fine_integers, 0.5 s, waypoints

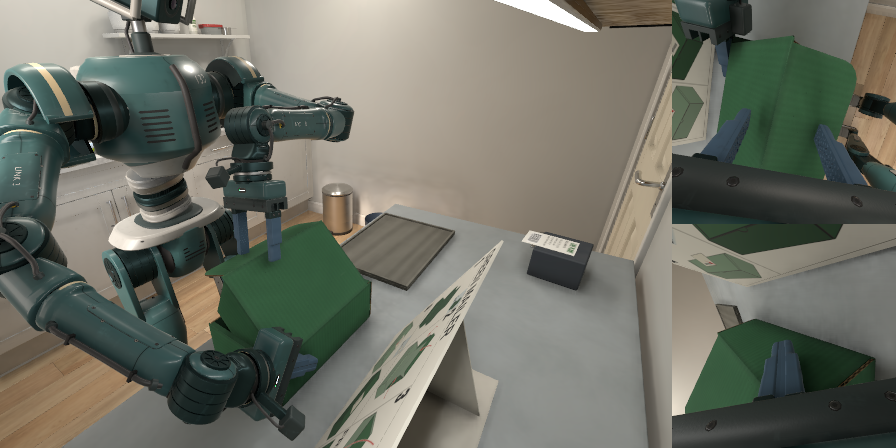R 572 -147 58, 2 82 -56, 0 -56 -83, 0. L 433 -102 203, 16 -21 -96, -99 1 -17, 71. Base. Camera 853 -456 517, -52 73 -45, 82 58 -1
57241,-14662,5842,-21711,147,-256,0,43289,-10184,20296,21521,-22115,4146,7053,0,0,0

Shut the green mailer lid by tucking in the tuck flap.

57251,-14661,5820,-21711,148,-252,0,45167,-10151,15874,21543,-22131,4162,7031,-11,12,-1
